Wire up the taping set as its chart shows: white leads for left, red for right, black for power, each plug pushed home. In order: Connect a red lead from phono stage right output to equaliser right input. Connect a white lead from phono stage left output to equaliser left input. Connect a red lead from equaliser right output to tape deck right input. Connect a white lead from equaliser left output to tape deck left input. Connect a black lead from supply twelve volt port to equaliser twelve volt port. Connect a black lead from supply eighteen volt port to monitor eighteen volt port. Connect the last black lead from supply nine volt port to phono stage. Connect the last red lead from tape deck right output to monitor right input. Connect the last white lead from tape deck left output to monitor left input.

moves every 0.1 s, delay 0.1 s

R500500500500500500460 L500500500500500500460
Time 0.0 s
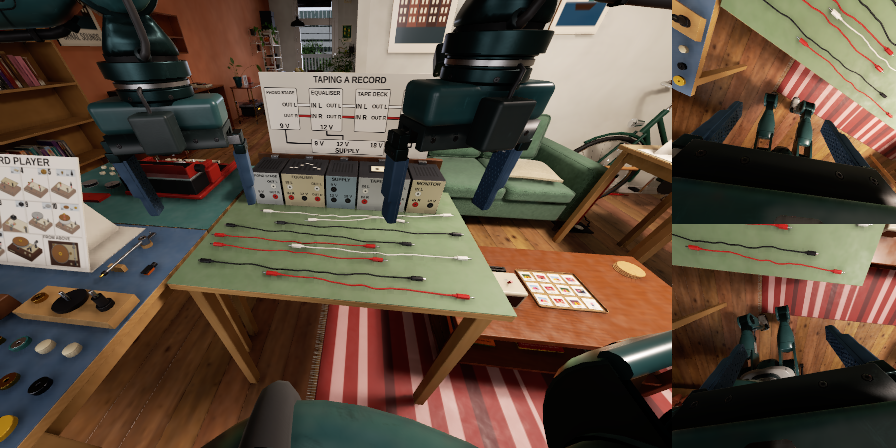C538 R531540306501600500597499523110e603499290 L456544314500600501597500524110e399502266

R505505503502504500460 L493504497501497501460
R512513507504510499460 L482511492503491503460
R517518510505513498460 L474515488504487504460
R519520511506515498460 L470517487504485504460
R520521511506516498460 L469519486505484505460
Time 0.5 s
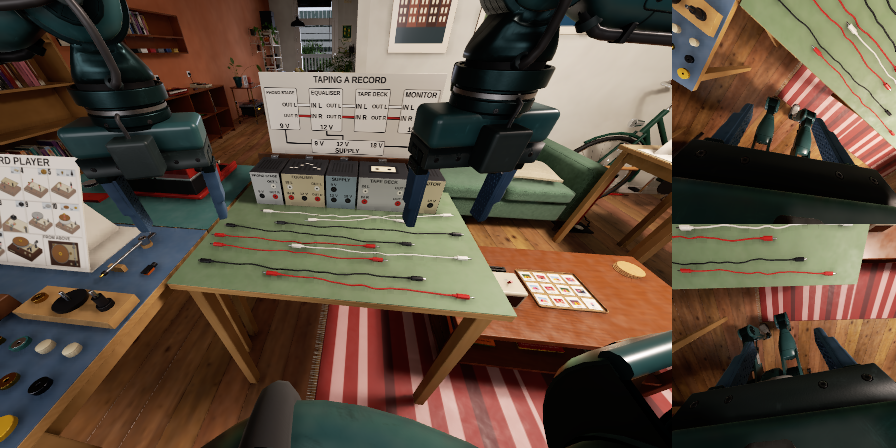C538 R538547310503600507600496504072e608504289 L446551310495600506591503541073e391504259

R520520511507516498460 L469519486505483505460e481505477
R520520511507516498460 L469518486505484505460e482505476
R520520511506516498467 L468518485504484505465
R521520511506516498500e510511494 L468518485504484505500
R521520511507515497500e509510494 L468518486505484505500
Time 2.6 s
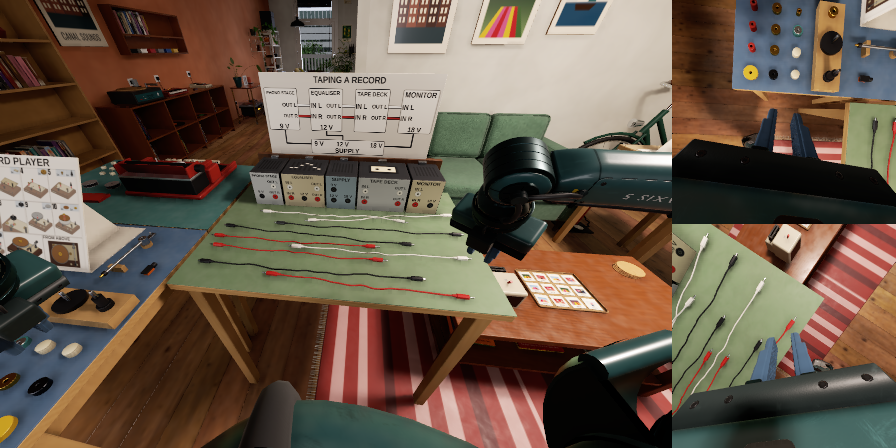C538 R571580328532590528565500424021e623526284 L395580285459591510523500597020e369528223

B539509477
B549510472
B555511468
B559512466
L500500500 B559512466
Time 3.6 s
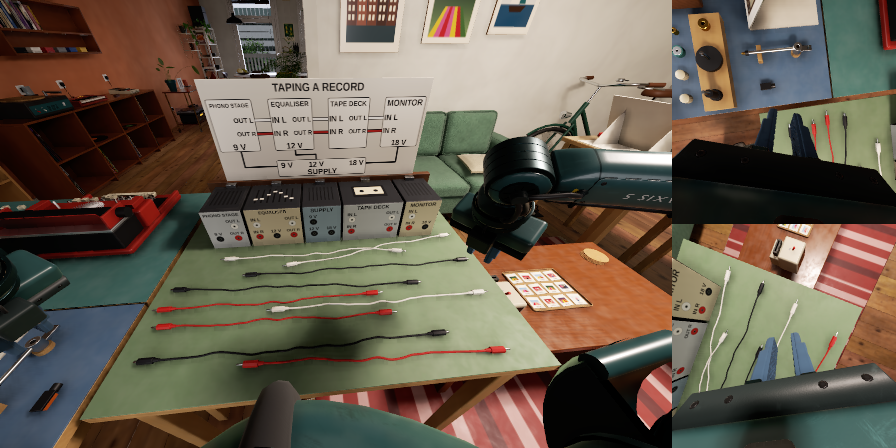C539 R571580328532591527565500424021e623526284 L396580285459591509523500597020e369528224

hold
hold
hold
hold
hold
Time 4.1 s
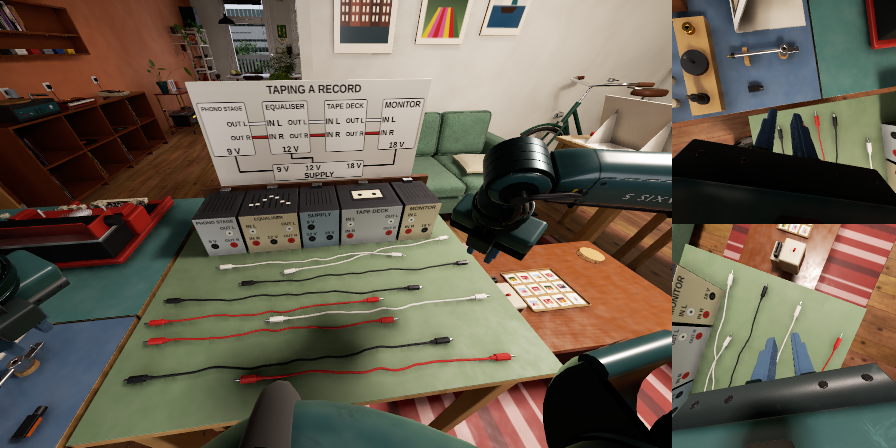C538 R571580328532591528565500424021e623526284 L395580285459591510523500597020e369528223

hold
hold
R496505505500501500500 L505505510
R491510511500502500500e492499515 L510511522500501500500
R487515518500503500500 L515517532501502500500
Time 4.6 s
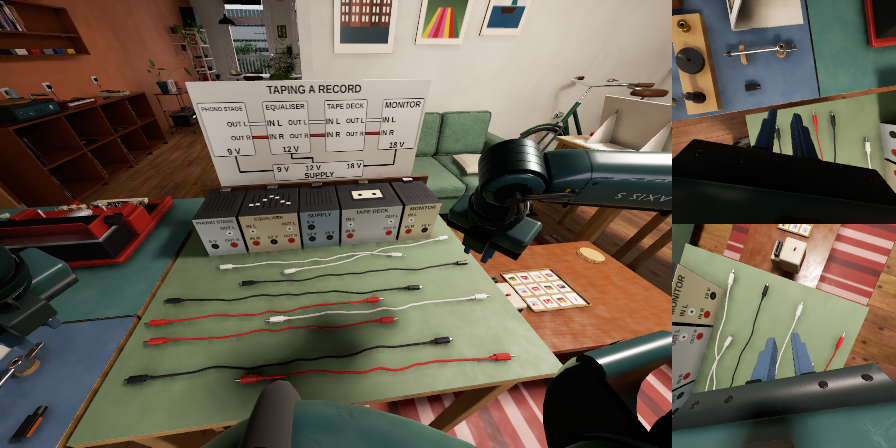C538 R570582329533590527564500424021e622526285 L397582288459591510524500597020e370527225

R485518521501505501500 L518519537501502499500
R483519523502506501500 L519519540502502499500
R482519524501507501500 L519518541502502499500
R481519524501508502500 L519517542502503499500e519496541
R481518524502508502510 L520517542502504499515e521499539
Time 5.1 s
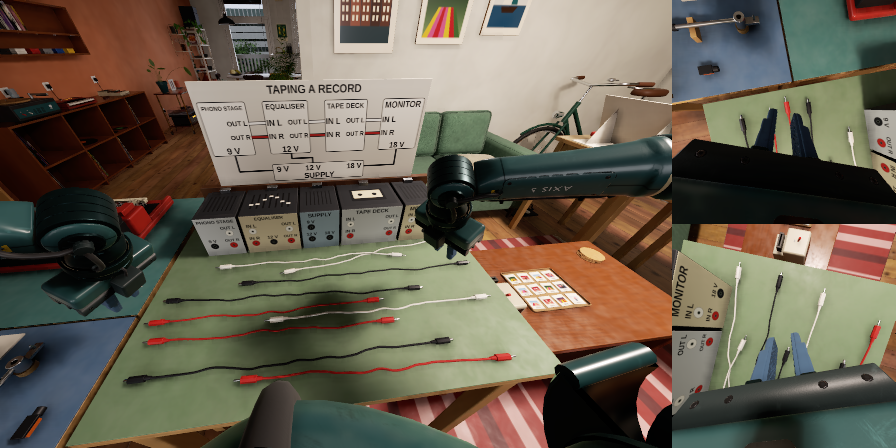C538 R561592341535590525556502417021e611523299 L406592309460591513527498596020e376522249

R481518524502508501500 L520517541503503499500e521503536
R481518525502508501500 L519517542503503499500
R481518525502509502500 L519516542502503499500
R482519524502509502500 L520517542502504499500
R484520522502508501500 L519519541503504499500
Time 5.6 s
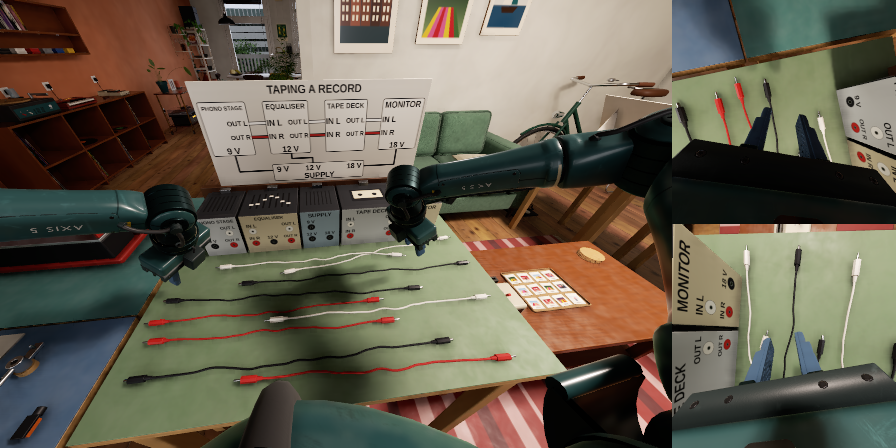C538 R549603356537590522539506408031e592526314 L418602335462591519533494594035e391525273

R485521520502507501500 L517521538503503499500
R489520514502505501500e480509511 L514521530502502499500
R493517508501503501500 L510520521501502500500
R497509504 L504512511
hold
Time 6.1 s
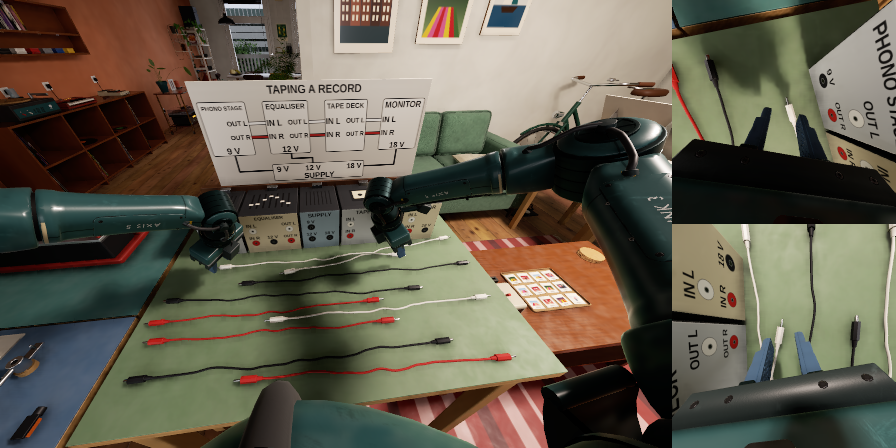C538 R544612363538590521531509405031e583530318 L424612349463590522537492593035e400532282

L500499500501500499500
hold
R500501501 L499501501
R501509506 L497510507501499500500
R502517511 L496518512
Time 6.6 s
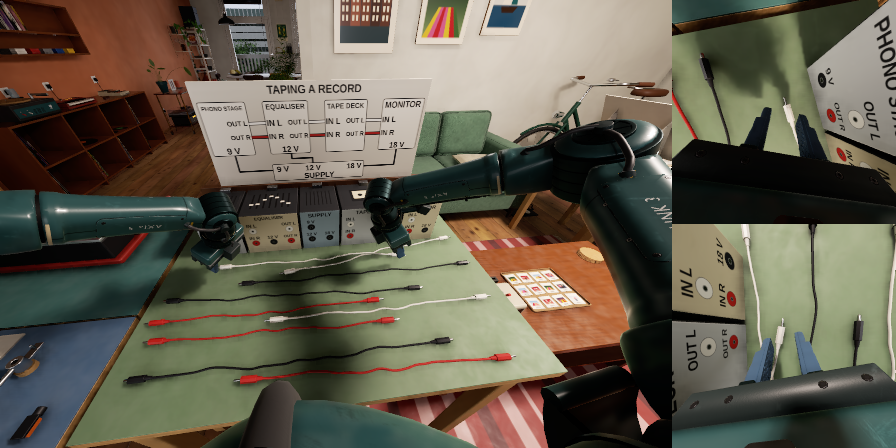C538 R544613363537590521531509405031e583531319 L424613350464590523537491593035e401533283

R502518508 L497519509500499500500
R501514503 L499515504
R500508500501501500500 L500508501
hold
hold
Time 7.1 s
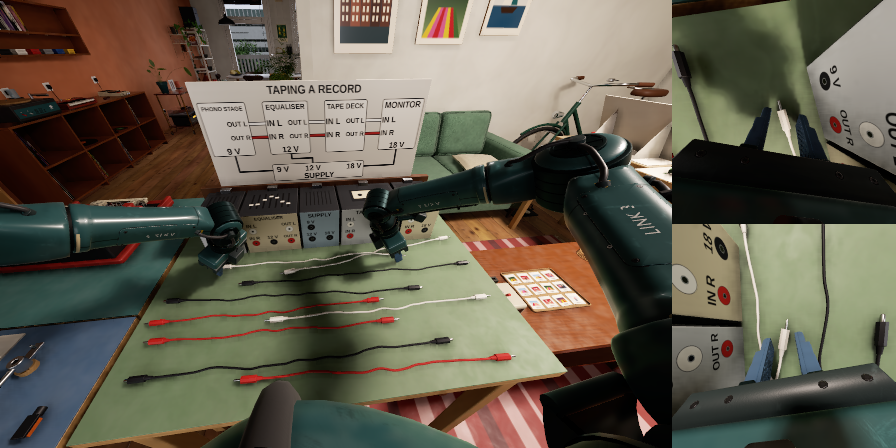C538 R544620366538590521531510405031e581535320 L423620353463590523535491593036e403539285

R500500500500500500469 L500503500500500500464
hold
hold
L500502501
hold
hold
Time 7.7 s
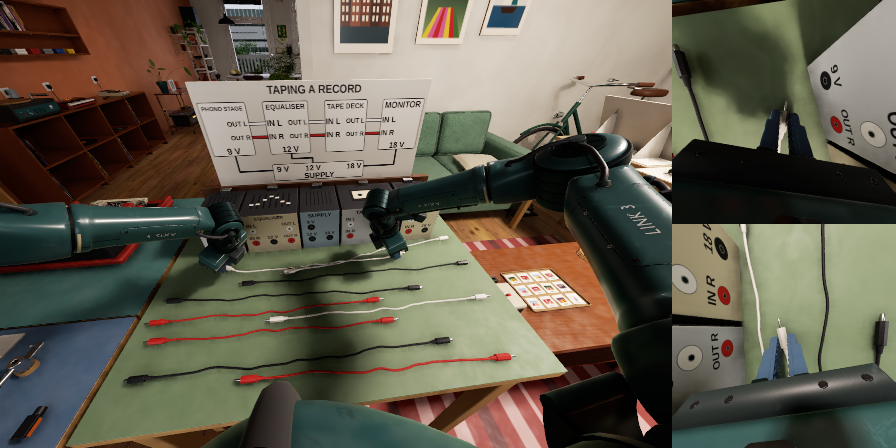C538 R544620366538590521531510405011e581535320 L423620353463590523535491593012e403539285

hold
hold
R500486496 L501486496500499500500
R501471490 L505470489500498500500
R507462479498502499500 L511461478499493500500
R514464469497505499500 L517464468497487500500e500474495
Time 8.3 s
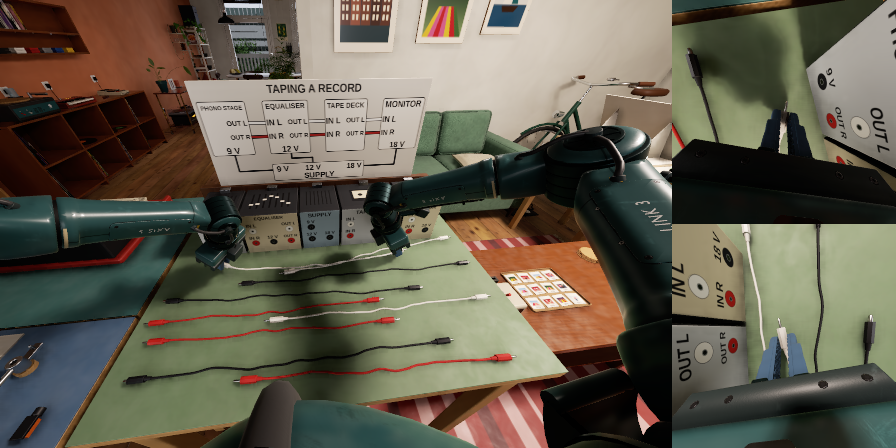C538 R545612363538590521530509405011e585529318 L424611349463590522533490594011e401532283

R519471462497506499500 L520471461496485501500
R522479457496505499500e528487481 L523479456496484501500
R523489454496505499500e529492480 L524489452497485501500
R524498452497505499500e530499479 L525497451497487501500
R525503451497505499500 L525502450497489500500
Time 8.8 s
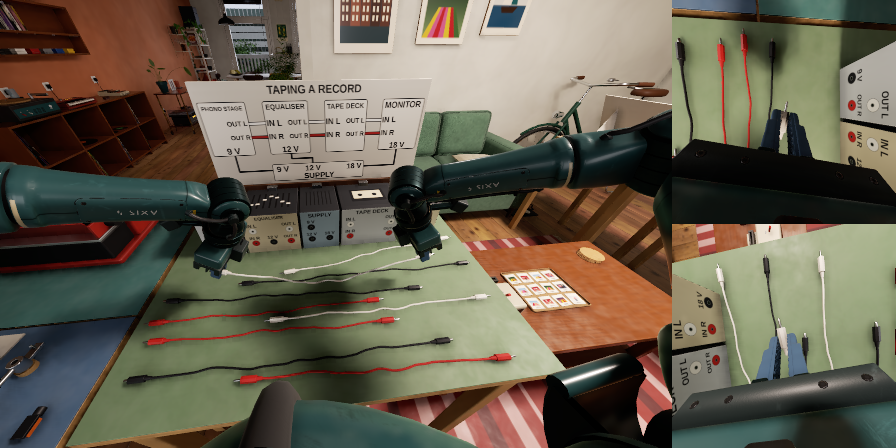C538 R555600343540591513522504403011e598524309 L435600329459591508509495599011e402524282

R524505452497504499500 L525505451497489500500
R523511454498504499500e530518477 L523511452498489500500
R522519459498503500500e526523478 L521518455498490500500
R516531473498502500500e517525487 L513530469498494500500
R508539486e504526499 L504540484
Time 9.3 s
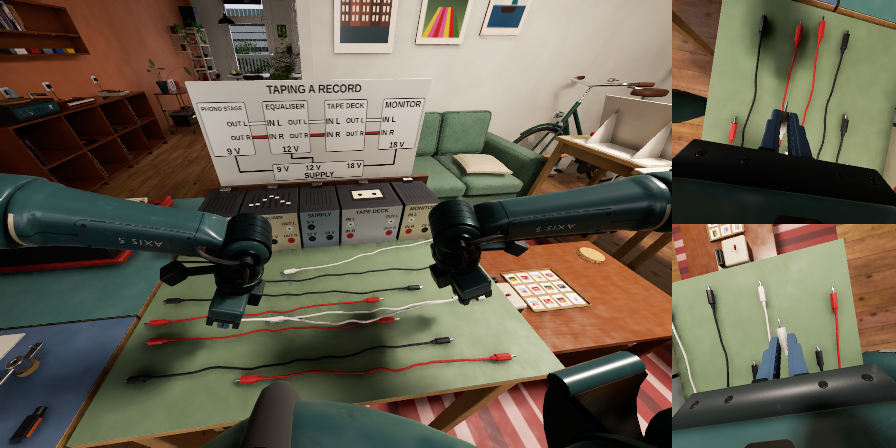C538 R568605318542591507515501401011e615531297 L449605303458591497489498599011e406526285

R503534494e500520503 L499536493499499500500
R501523498500500500510e501514502 L499524497500499500510
R500511499e500508501 L500512499
R500504500e502504499
Re501502499
